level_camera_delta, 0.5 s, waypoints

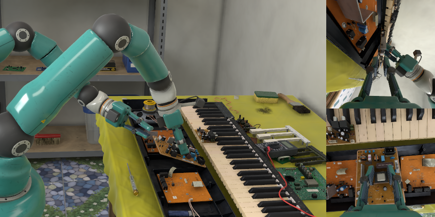R 101 657 1370, 37 93 5, 16 -1 -99, 34. L -12 640 1433, 85 30 -43, 36 -93 7, 14. Camera 1502, 2 36 93, 100 -6 0

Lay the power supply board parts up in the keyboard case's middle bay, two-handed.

R491518497505500476466 L448462527500500500529
